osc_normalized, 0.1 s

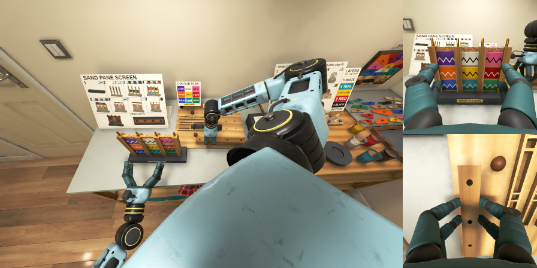R 324 -375 43, 1 0 -100, 66 -76 1, 25, tips 18 -21 130, 19 21 130, -19 21 130, -19 -21 130. L 398 -55 149, 65 -75 9, -75 -66 0, 110, tips 19 63 131, 19 -63 131, -19 -63 131, -19 63 131. Base. Head -49 55. Camera 100 -55 658, 38 -42 -82, -75 -66 0

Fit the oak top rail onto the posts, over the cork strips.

[0.106, 0.049, 0.062, 0.000, 0.000, 0.000, 0.81, 0.000, 0.000, 0.000, 0.000, 0.000, 0.000, 0.000, 0.000, 0.000, 0.000, 0.000, 0.000, 0.000, 0.000, 0.000, 0.000, 0.000, 0.000, -0.96, 0.000, 0.000, 0.000, 0.000, 0.000, 0.000, 0.000, 0.000, 0.000, 0.000, 0.000, 0.000, 0.000, 0.000, 0.000, 0.000, 0.000]
